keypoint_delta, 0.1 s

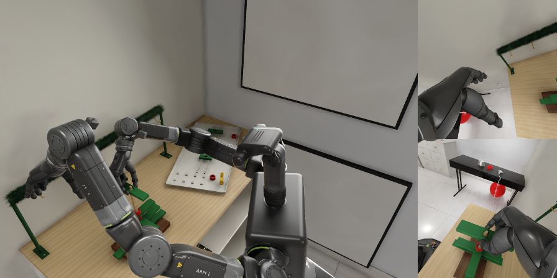R -292 751 757, 33 91 -23, -56 0 -83, 14, tips 15 27 124, 15 66 125, 7 45 63, -10 43 56, -22 41 51. L -396 552 548, 0 100 0, 98 0 -21, 96, tips 15 12 123, 21 -106 124, 4 -106 125, -13 -107 122, -28 -104 102. Base. Camera 1031, -1 58 82, 100 2 0

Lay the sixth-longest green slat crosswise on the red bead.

R500536499492499490507499512t502521494i504480493m500500500r500500500l500500500 L500500500 B500500500
